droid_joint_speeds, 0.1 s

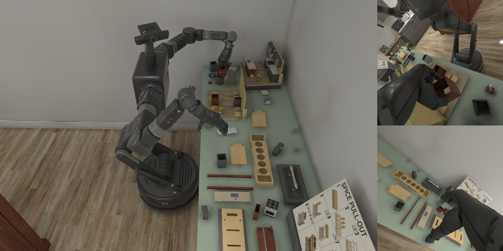R joints -44 88 91 107 92 -98 15, 336 -478 1222, 0 0 -100, 100 0 0, 96, tips 15 -12 123, 21 106 124, 4 106 125, -13 107 122, -28 104 102. L joints 90 62 -88 72 124 -102 -107, 427 389 1003, 1 1 -100, 51 86 1, 29, tips 15 -16 124, 15 -76 125, 6 -45 63, -10 -43 56, -22 -42 50. Torso joints 321. Base. Camera 305 -1383 2124, -6 72 -69, 100 5 -3

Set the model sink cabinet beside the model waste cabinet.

[-0.01, -0.01, -0.01, 0.01, 0.00, 0.02, 0.00, 0.00, 0.000, 0.000, 0.000, 0.000, 0.000, 0.000, 0.000, 0.000, 0.000, 0.000, 0.000, 0.000, 0.000, 0.000, 0.000, 0.04, -0.29, -0.27, 0.31, -0.09, -0.19, -0.58, 0.86, 0.000, 0.000, 0.000, 0.000, 0.000, 0.000, 0.000, 0.000, 0.000, 0.000, 0.000, 0.000, 0.000, 0.000, 0.000, 0.006, 0.000, 0.000, 0.00]
